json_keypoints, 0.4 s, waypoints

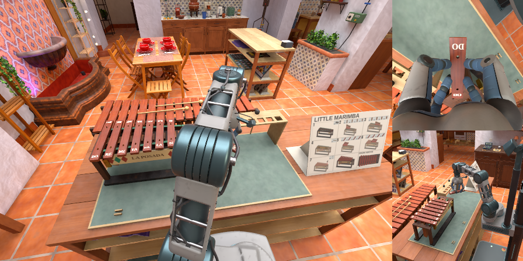R 461 -14 248, 0 0 -100, 0 100 0, 43, tips 0 -31 156, 32 0 157, 0 31 157, -32 0 157. Base. Head -8 43. Camera 21 152 724, 73 -10 -68, -14 -99 0
{"arm": {"points": [460.8, -13.0, 368.1, 460.8, -45.3, 248.2, 461.1, 18.2, 248.0], "thumb": [0.0, -31.2, 156.4], "index": [31.8, 0.0, 156.9], "middle": [0.0, 31.2, 156.6], "ring": [-31.9, 0.0, 156.6]}, "base": [0.0, 0.0, 0.000], "head": [-0.138, 0.749]}

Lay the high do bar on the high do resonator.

{"arm": {"points": [490.1, 35.2, 393.2, 483.9, 11.3, 273.3, 496.6, 58.1, 273.1], "thumb": [0.0, -13.2, 149.3], "index": [2.9, 0.0, 142.6], "middle": [0.0, 2.3, 142.2], "ring": [-4.3, 0.0, 142.9]}, "base": [0.1, 0.0, 0.000]}
